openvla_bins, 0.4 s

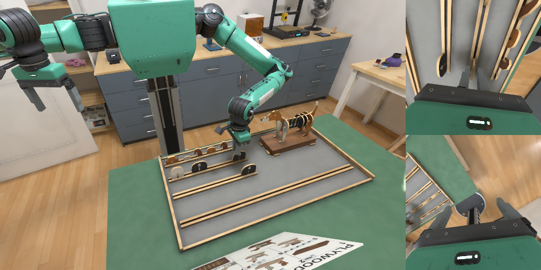R -417 -82 586, 3 77 64, -100 -2 8, 110. L 143 64 856, 4 77 64, -33 -59 74, 17. Base. Camera 687, -3 -77 -64

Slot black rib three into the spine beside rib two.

128 128 128 128 128 128 255 128 142 139 128 128 128 40 128 128 128
